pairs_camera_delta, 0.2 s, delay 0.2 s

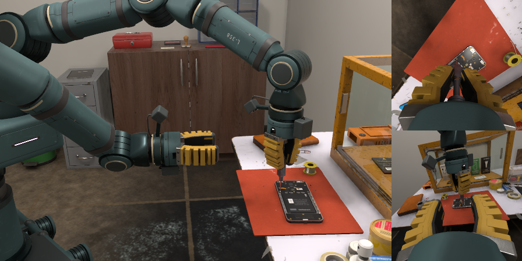R 32 34 764, 100 -4 5, 6 39 -92, 46. L 184 63 778, 2 92 38, 80 -24 55, 8. Camera 447, -2 -92 -38

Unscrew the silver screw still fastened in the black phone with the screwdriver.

R: position x=+0 y=+0 z=+0 rotation rx=+0.0 ry=+0.0 rz=-0.1 grip=-1 | L: position x=+1 y=-4 z=-1 rotation rx=+0.8 ry=+36.8 rz=+15.1 grip=-6
